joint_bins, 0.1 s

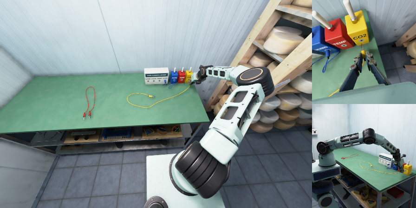R joints 51 71 48 73 -59 27 9, 733 -255 64, 54 1 -84, -1 -100 -2, 14. Torso joints 406. Base. Head -4 52. Camera -5 129 716, 61 -4 -79, -7 -100 0

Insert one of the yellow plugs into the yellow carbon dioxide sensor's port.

128 128 128 128 128 128 128 0 128 128 128 128 128 128
